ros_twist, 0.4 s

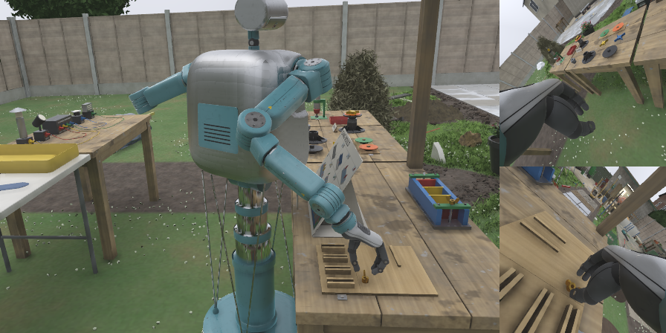R -174 -532 43, 0 0 -100, 49 -87 0, 28, tips 15 25 125, 22 69 126, 4 68 125. L 302 479 269, -1 1 -100, -100 0 1, 24, tips 15 -27 124, 21 -66 125, 4 -66 125. Base. Camera -1071 -901 655, 72 61 -32, 63 -77 -4

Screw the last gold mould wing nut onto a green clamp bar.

right_twist: {linear: {x: 0.001, y: 0.000, z: -0.064}, angular: {x: 0.00, y: 0.00, z: 0.01}}
right_gripper: {position: 0.028}
right_thumb: {thumb_x: 0.000, thumb_y: 0.000, thumb_z: 0.000}
right_index: {index_x: 0.000, index_y: 0.000, index_z: 0.000}
right_middle: {middle_x: 0.000, middle_y: 0.000, middle_z: 0.000}
left_twist: {linear: {x: 0.000, y: 0.000, z: 0.000}, angular: {x: 0.00, y: 0.00, z: 0.00}}
left_gripper: {position: 0.025}
left_thumb: {thumb_x: 0.000, thumb_y: 0.000, thumb_z: 0.000}
left_index: {index_x: 0.000, index_y: 0.000, index_z: 0.000}
left_middle: {middle_x: 0.000, middle_y: 0.000, middle_z: 0.000}
cmd_vel: {linear: {x: 0.000, y: 0.000}, angular: {z: 0.000}}
